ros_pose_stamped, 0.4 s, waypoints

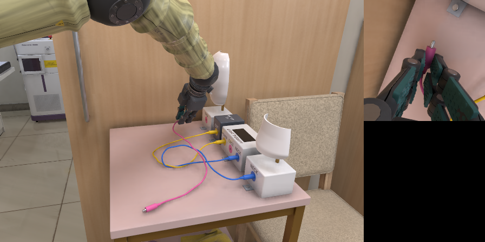R 844 254 868, -8 53 -84, 10 -84 -54, 11. Base. Camera 526 -626 1253, 30 87 -39, 94 -33 1
pose: {position: {x: 0.8438, y: 0.2539, z: 0.8684}, orientation: {x: -0.958, y: -0.060, z: 0.025, w: 0.279}}
gripper: {position: 0.0106}
base: {forward: 0.0000, left: 0.0000, turn_left: 0.000}

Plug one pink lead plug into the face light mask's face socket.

pose: {position: {x: 0.8623, y: 0.2727, z: 0.8467}, orientation: {x: -0.953, y: 0.049, z: -0.015, w: 0.299}}
gripper: {position: 0.0000}
base: {forward: 0.0002, left: 0.0000, turn_left: 0.000}
